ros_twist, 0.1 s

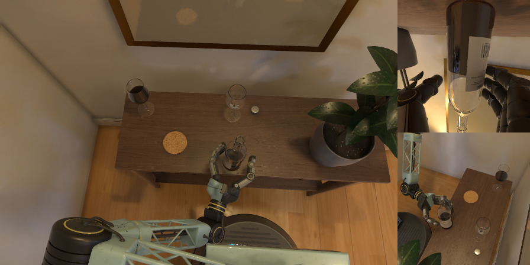R 467 141 890, 95 -31 1, 31 95 0, 90, tips 0 -60 176, 30 53 178, 0 53 178, -30 53 178. Camera 207 236 1858, 33 4 -94, 6 -100 -2

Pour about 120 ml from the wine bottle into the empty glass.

twist: {linear: {x: 0.020, y: -0.008, z: -0.002}, angular: {x: 0.00, y: 0.00, z: 0.00}}
gripper: {position: 0.082}
thumb: {thumb_x: 0.000, thumb_y: 0.018, thumb_z: 0.000}
index: {index_x: 0.000, index_y: -0.014, index_z: 0.000}
middle: {middle_x: 0.000, middle_y: -0.014, middle_z: 0.000}
ring: {ring_x: 0.000, ring_y: -0.014, ring_z: 0.000}
